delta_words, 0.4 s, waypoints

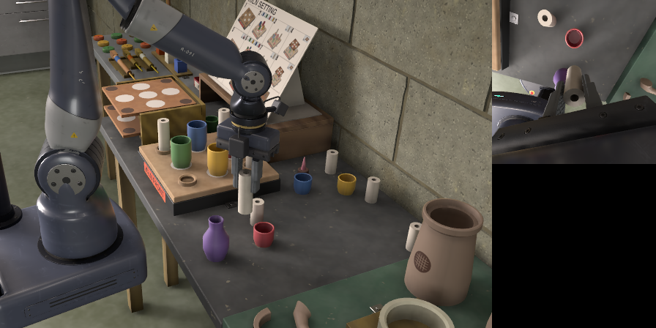R 19 590 971, 0 100 -1, 87 -1 -49, 28. Base. Camera 760, 1 49 87, 100 -3 0

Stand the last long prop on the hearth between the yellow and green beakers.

R left 92 up 2 away 137 tipaway 1 ccw 22 close 5 B500500500
